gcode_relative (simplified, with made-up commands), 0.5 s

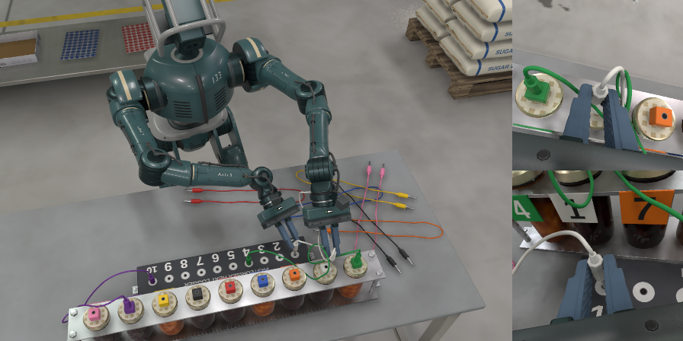R 644 81 918, 86 12 -49, 14 -99 0, 14. L 767 118 1036, 70 -14 -70, -20 -98 0, 14. Base. Camera 1237 -295 2050, -60 26 -76, 41 91 -1

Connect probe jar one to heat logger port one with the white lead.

T1 G91 G1 X0.4 Y0.6 Z-11.7 A0.0 B0.0 C0.0 S0.0
T2 G91 G1 X0.1 Y-4.3 Z7.7 A0.0 B0.0 C0.0 S0.2
